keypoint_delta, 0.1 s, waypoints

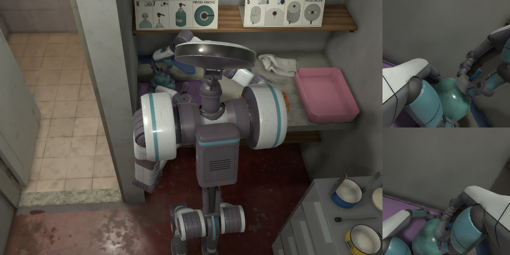R -104 1335 1396, 1 100 1, -97 0 24, 33, tips 22 32 153, 34 85 154, 9 84 154. L -103 1411 1390, -11 31 95, 99 0 11, 82, tips 22 -8 153, 30 -110 155, 6 -111 154. Base. Camera 1480, 3 80 60, 100 -4 0

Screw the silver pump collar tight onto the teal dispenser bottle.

R499501499474499485525499512t501514497i499494499m499495499 L501500499486500499514500502t500484499i500510500m500507499 B500500500
